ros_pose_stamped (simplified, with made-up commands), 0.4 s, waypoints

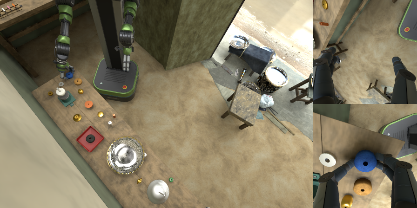R 424 -199 19, 0 0 -100, -96 28 0, 44, tips 0 -31 145, 12 31 146, -12 31 147. L 329 246 157, 43 4 -90, -90 -9 -43, 126, tips 0 75 145, 12 -74 147, -12 -74 147. Base. Camera 1081 471 1226, -41 2 -91, -14 99 9
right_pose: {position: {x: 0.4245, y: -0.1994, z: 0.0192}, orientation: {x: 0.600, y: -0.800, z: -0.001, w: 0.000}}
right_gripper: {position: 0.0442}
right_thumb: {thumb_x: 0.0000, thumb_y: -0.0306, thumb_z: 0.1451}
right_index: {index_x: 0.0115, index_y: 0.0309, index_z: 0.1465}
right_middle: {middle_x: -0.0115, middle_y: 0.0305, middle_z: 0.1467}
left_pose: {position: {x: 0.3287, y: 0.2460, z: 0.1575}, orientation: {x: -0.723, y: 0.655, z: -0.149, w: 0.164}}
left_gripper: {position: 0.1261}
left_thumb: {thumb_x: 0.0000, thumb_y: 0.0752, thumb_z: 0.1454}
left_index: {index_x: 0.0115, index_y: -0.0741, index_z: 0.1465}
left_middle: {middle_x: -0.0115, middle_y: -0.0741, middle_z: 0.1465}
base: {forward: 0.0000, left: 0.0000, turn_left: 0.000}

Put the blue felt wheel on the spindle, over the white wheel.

right_pose: {position: {x: 0.4246, y: -0.1994, z: 0.0193}, orientation: {x: 0.600, y: -0.800, z: -0.001, w: 0.000}}
right_gripper: {position: 0.0272}
right_thumb: {thumb_x: 0.0000, thumb_y: -0.0203, thumb_z: 0.1429}
right_index: {index_x: 0.0115, index_y: 0.0234, index_z: 0.1449}
right_middle: {middle_x: -0.0115, middle_y: 0.0230, middle_z: 0.1449}
left_pose: {position: {x: 0.3288, y: 0.2460, z: 0.1575}, orientation: {x: -0.723, y: 0.655, z: -0.149, w: 0.164}}
base: {forward: 0.0000, left: 0.0001, turn_left: 0.000}
